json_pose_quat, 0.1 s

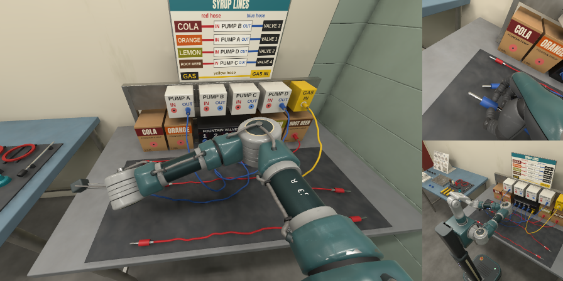R 435 227 78, -5 27 -96, 100 3 -4, 4, tips 18 32 107, 18 59 108, 7 44 66, -10 40 59, -22 41 53. Base. Head -6 41. Camera 136 -9 567, 75 -8 -66, -10 -99 0
{"arm": {"position": [0.435, 0.227, 0.078], "rotation": [0.113, -0.693, -0.707, -0.080], "gripper": 0.004, "thumb": [0.018, 0.032, 0.107], "index": [0.018, 0.059, 0.108], "middle": [0.007, 0.044, 0.066], "ring": [-0.010, 0.040, 0.059], "little": [-0.022, 0.041, 0.053]}, "base": [0.000, 0.000, 0.000], "head": [-0.104, 0.716]}

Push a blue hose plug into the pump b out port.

{"arm": {"position": [0.414, 0.203, 0.119], "rotation": [0.129, -0.723, -0.674, -0.080], "gripper": 0.000, "thumb": [0.019, 0.051, 0.096], "index": [0.022, 0.041, 0.096], "middle": [0.007, 0.044, 0.064], "ring": [-0.010, 0.041, 0.057], "little": [-0.021, 0.041, 0.052]}, "head": [-0.104, 0.717]}
